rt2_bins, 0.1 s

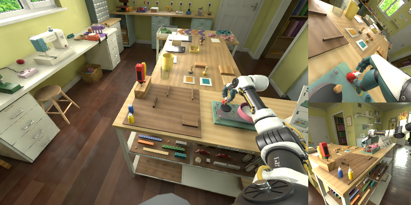R 468 -694 75, 3 -7 -100, 95 -30 5, 27, tips 15 25 125, 24 68 125, 6 68 125, -10 40 65, -21 39 59. Base. Head -23 42. Camera 75 -39 617, 67 -28 -69, -39 -92 0

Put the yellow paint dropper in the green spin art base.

0 128 129 141 128 128 129 167 128 128 128 128 128 128 128 128 128 128 128 128 128 128 128 128 128 128 128 128
